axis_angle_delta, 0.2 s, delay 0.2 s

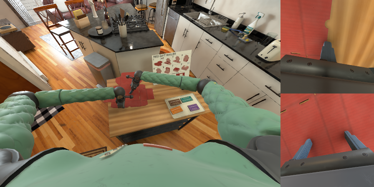R 733 64 18, 3 40 -91, 100 -9 0, 97. L 527 131 23, -4 0 -100, -100 7 4, 0. Base. Head -3 54. Camera 133 -3 778, 58 -3 -82, -5 -100 0

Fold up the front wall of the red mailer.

right position: 0.7 0.4 -1.0; rotation: 0.00 0.02 -1.00 4.8; gripper: 9.7
left position: 0.0 0.0 0.0
base: 0.0 0.0 0.0
head: 0.1 -0.2
